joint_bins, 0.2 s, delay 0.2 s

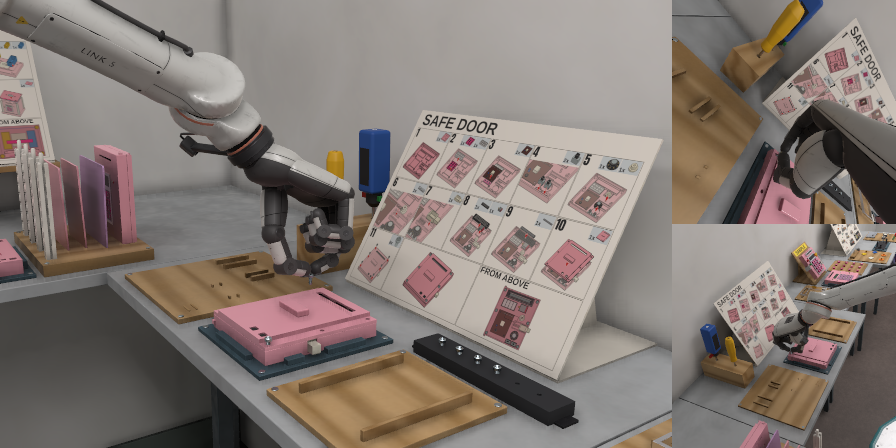R joints 48 12 103 -41 37 17, 438 -503 44, -19 -12 -97, 54 -84 0, 0, tips 24 55 155, 26 77 157, 9 62 100, -14 58 89, -30 56 80. Torso joints 285. Base. Camera -509 -517 362, 97 -2 -25, -2 -100 1

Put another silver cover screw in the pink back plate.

128 128 128 128 128 128 0 128 128 128 128 128 128 128 128 128 128 128 128 128 128 128 128 128 128 128
